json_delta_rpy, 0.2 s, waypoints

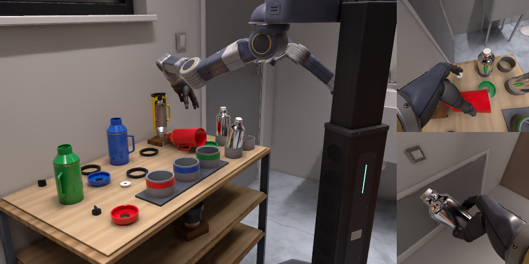R 511 -135 447, 79 -41 -46, 56 17 81, 63, tips 16 11 125, 24 90 126, 7 89 125, -11 43 56, -22 42 51. L 596 267 210, -40 -12 -91, -69 69 21, 96, tips 15 12 123, 23 -106 124, 6 -107 125, -10 -40 66, -21 -39 59. Base. Camera -903 899 615, 87 -39 -31, -41 -91 -1

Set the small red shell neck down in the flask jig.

{"right": {"position": {"x": -0.1, "y": -0.1, "z": 0.3}, "rotation": {"roll": 0.1, "pitch": -0.1, "yaw": 0.0}, "grip": 0.50, "thumb": {"thumb_x": 3.9, "thumb_y": 51.1, "thumb_z": -18.1}, "index": {"index_x": -2.5, "index_y": -28.2, "index_z": -3.0}, "middle": {"middle_x": -0.9, "middle_y": -27.0, "middle_z": -6.0}, "ring": {"ring_x": -0.2, "ring_y": 0.3, "ring_z": -0.3}, "little": {"little_x": 0.7, "little_y": -0.8, "little_z": -0.3}}, "left": {"position": {"x": 4.2, "y": 11.8, "z": -16.2}, "rotation": {"roll": 1.5, "pitch": -6.2, "yaw": -6.0}, "thumb": {"thumb_x": 0.1, "thumb_y": 0.3, "thumb_z": -0.6}, "index": {"index_x": -0.1, "index_y": 0.0, "index_z": 0.1}, "middle": {"middle_x": -0.1, "middle_y": -0.2, "middle_z": 0.0}, "ring": {"ring_x": 0.0, "ring_y": 0.1, "ring_z": 0.0}, "little": {"little_x": 0.0, "little_y": -0.2, "little_z": -0.3}}, "base": {"forward": -0.1, "left": -0.3, "turn_left": 0.0}}
